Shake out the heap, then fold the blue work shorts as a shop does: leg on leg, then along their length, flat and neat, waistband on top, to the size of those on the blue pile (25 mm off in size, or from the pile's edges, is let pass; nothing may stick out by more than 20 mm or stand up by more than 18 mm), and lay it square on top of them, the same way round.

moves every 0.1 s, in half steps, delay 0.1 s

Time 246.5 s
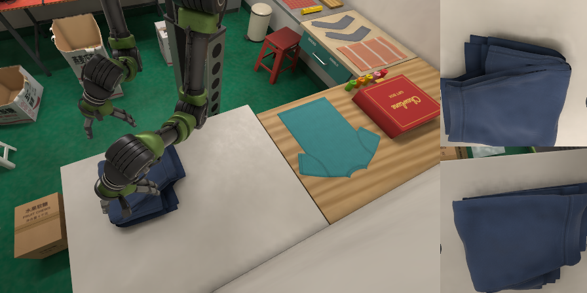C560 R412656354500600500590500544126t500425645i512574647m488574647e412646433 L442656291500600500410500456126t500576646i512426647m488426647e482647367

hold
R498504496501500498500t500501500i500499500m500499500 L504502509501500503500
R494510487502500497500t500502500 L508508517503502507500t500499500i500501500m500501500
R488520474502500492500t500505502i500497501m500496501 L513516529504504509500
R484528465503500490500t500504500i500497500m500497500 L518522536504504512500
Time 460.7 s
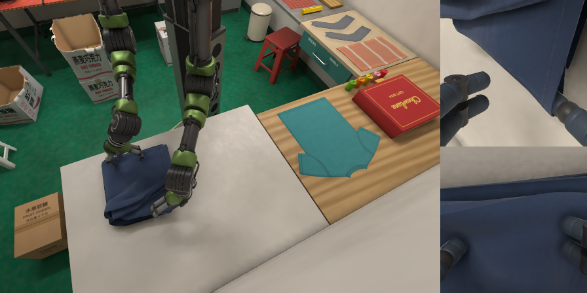C560 R412703345500600499591500540084t500449646i512550647m488550647e411626434 L458700292442574467564567538047t500535646i512470647m488470647e490631388

Ri500499500 L518478497i500499500
L508472498499500497500t500501500
Rm500499500 L503468499i500498500m500499500
L498466499
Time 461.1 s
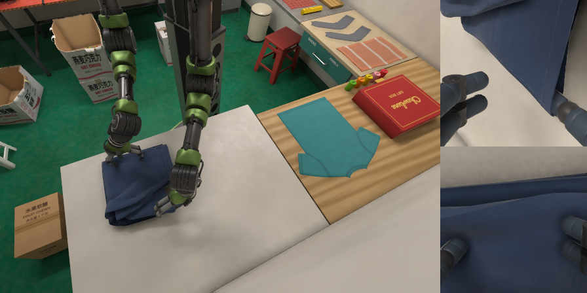C560 R412703345500600499591500541083t500449646i512549647m488550647e411626434 L461696292442574467564567538048t500535646i512469647m488469647e491631389

L496466500499502497500m500499500
L496464500500502496500
L493464500i500499500m500499500
L494464499t500501499
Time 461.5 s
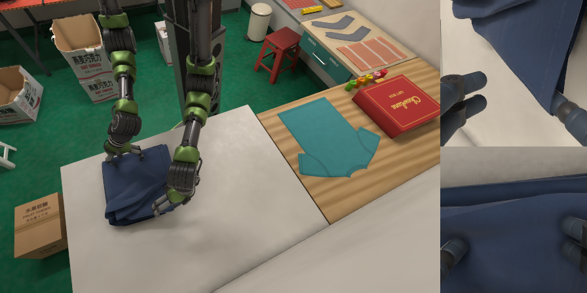C560 R412703345500600499591500541083t500449646i512549647m488550647e411626434 L460691292443575467565566538049t500535646i512468647m488468647e490631389

L494464499499500497500
L493466500499500497500t500500499
L488468500
L484468500499500497500
